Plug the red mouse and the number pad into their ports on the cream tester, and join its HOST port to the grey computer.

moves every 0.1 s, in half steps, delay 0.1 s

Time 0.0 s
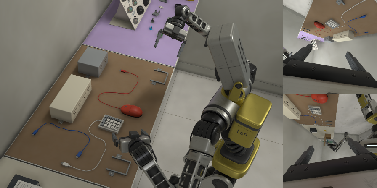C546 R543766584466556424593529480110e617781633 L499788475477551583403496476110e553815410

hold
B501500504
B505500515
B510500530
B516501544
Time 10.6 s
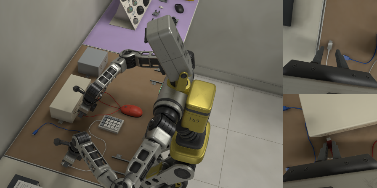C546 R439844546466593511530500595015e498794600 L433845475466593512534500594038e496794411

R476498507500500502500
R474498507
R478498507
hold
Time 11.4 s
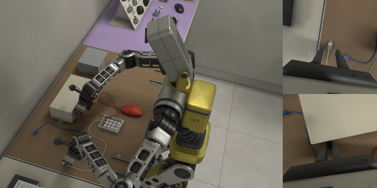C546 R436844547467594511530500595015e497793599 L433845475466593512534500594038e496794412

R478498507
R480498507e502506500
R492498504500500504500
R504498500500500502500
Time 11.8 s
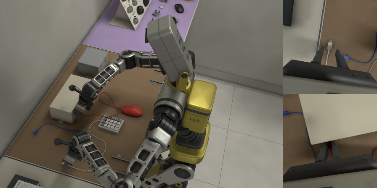C546 R436844547466594511530500595015e497794599 L433845475466593512534500594038e496793412

R506498500
hold
hold
R506498500500500500519 L494518502500500500496
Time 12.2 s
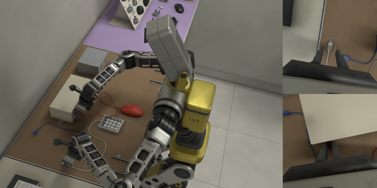C546 R436844547466593511530500595015e497794599 L433845475466593512534500594038e496793412

L488536505
L488540507
R506498500 L490530504
L494516502
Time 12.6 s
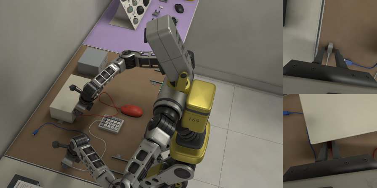C546 R436844547465593510530501595015e498794599 L430853476466593512534500594034e494798414

hold
L500502500500500500500
hold
L500500500500500498466
hold
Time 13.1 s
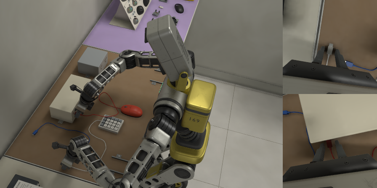C546 R437844547465593511530500595034e498794599 L430853476467594512534500594026e494798414

hold
hold
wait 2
R510472506 L502470508
R525442517 L507438522
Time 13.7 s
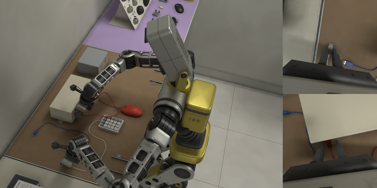C546 R437844547466593511530500595034e498793600 L430853477467594512534500594015e494798414

R540426546 L518418551
R552426576 L530418583500498500500
R555438602 L535430606
R555452614e559488601 L539448616500498500500
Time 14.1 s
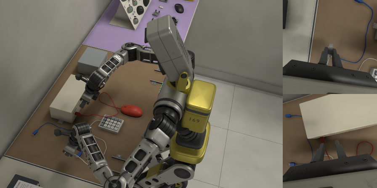C546 R447827562465593511530500595034e503787617 L436834493467593512533500594015e484801423

R554464620 L540464624
R554472622500502498513 L540476628500498500500e429510609
R552478624 L540484630e431476607
R552482626 L540492630e437452607
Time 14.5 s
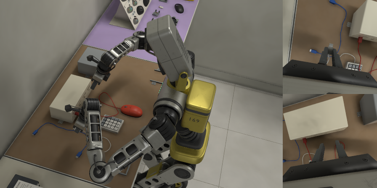C546 R458821584465593510530501595047e521785637 L443829516466593512532500595015e469803447

R550488626 L536502630500498498500e447450613
R548490626 L534508629e463462618
R546492626 L530516629
R548494626 L526526629502498500500
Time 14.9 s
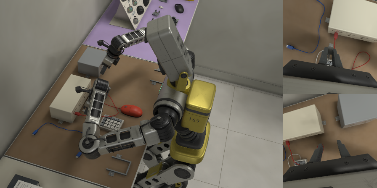C546 R469818614466593511530500595047e545782650 L452830548467594510531501595015e461795472

R546498626 L518542627
R544500622 L507552618
R537500600 L492556584
R527500573 L482554549
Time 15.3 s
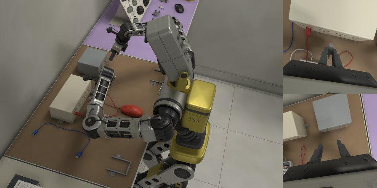C546 R478818637466593511531500595047e565780654 L454838570467594510530501595015e464797495

R514500537 L485536521
R503500514
hold
hold
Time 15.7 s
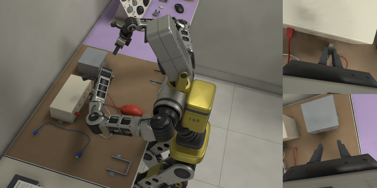C546 R481817644466593511530500595047e568779654 L452844574467594511530500595015e466799497

hold
hold
hold
L488500499
L478500499
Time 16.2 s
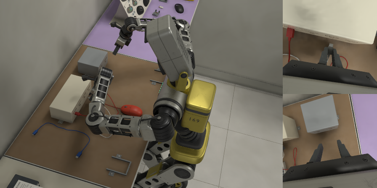C546 R481818644466593511531500595047e568779654 L450844574467594511530500595015e465799496

L474500501
L478500505
L476500509500500502500
L474500509502500504500e502502508
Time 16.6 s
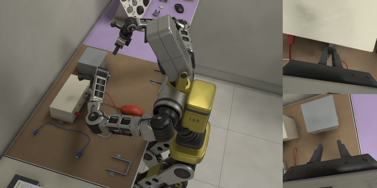C546 R481817644466593511531500595047e568779654 L446844575467594510530500595015e465798497

R500502500 L478500505
L482500505
hold
hold
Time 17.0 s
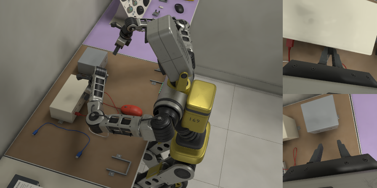C546 R481817644466593511531500595047e568780654 L445844575467594511530500595015e466798498

L484500505
L478500505
L476500507502500506500
L478500505
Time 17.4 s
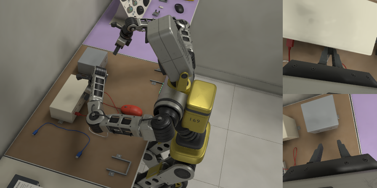C546 R481817644466593511531500595047e568780654 L445844575467594510530500595015e466798498

L490500502502500504500
L500500498502500502500
L504500498
hold
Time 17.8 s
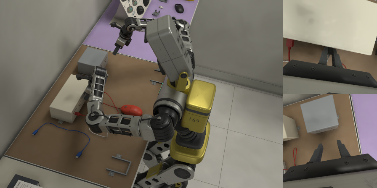C546 R480818644466593511531500595047e568780654 L445844575466593511530499595015e465798497

hold
L502500498498500500519
hold
hold
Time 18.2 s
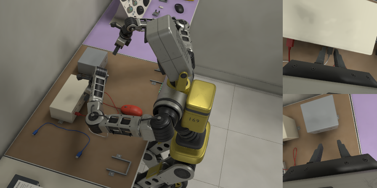C546 R481818644466593511531500595047e568780654 L445844575466593511530500595034e465798497

hold
L502494500
L506470494
L505442486
L488416465500496498500
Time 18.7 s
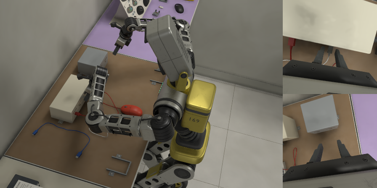C546 R481818644466593511531500595047e568780654 L446838574466593511530500595034e464795496

L469404445500488498500e480462461
L445416426502474500500e482468453
L426440415500462500510e486476451
L410468410500456500500
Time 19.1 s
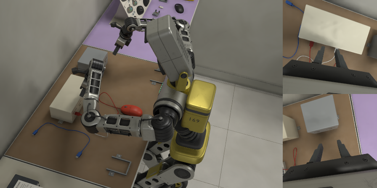C546 R481818644466593511531500595047e568779654 L435821559465594506513499599044e460788487

L402490410500454502500
L398512415498452506500
L400528419498454508500
L402546424496454508500
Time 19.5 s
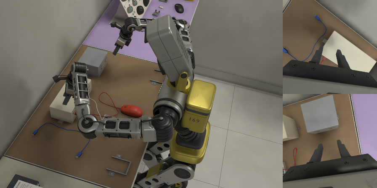C546 R481818644466593511531500595047e568779654 L414822541463592493479499598044e459787479

L404560426496452508500
L413574436494458510500
L423582446494466508500
L442576463496480506500
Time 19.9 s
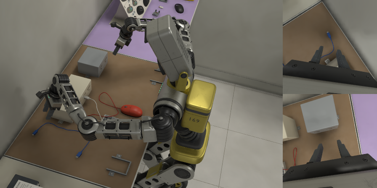C546 R481818644466593511531500595047e568779654 L395837526462590478450500586044e460790482

L463560478
L484534493
L496512498
L500502502
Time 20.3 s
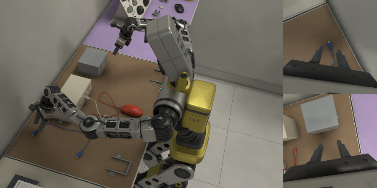C546 R481818644466593511531500595047e568779654 L390845523462589476447500585044e461792485

hold
hold
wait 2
L492518496500498500496
L484536491
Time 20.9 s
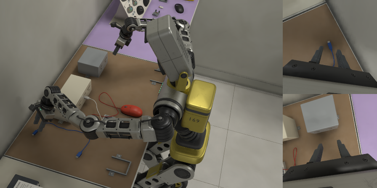C546 R481818644466593511531500595047e568779654 L389848523462589475446500584040e461793485

L484540491
L486530493
L492516496
L498510496500500500460
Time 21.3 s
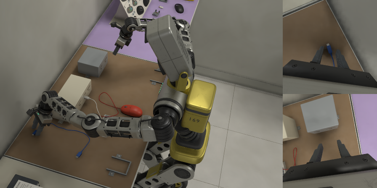C546 R481818644466593511531500595047e568779654 L386852522462590476447500585040e462794489

hold
hold
hold
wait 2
L508482496
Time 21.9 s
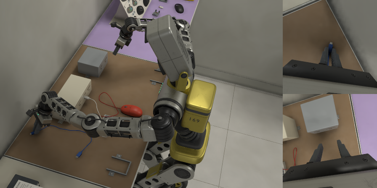C546 R481818644466593511531500595047e568779654 L387852522462590477447500585012e462794488

L520456495
L540436498500502502500e489494442
L560434501500504500500
L576438504502510500500
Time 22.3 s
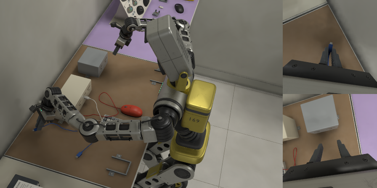C546 R481818644466593511531500595047e568779654 L394841521461589477448499586012e460793477

L589442510502514500500
L605448515502520500500
L613450525502526500500
L620456534504530500500e499478472
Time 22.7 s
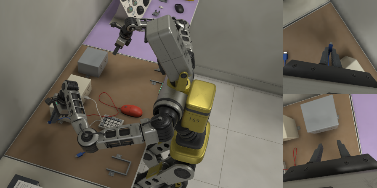C546 R481818644466593511531500595047e568779654 L416829525457589485462497592012e460792465

L622462542504530500500e493454488
L623470552502530498500e490446508
L619478565500532498500e490444537
L610490581500534498500e491450560
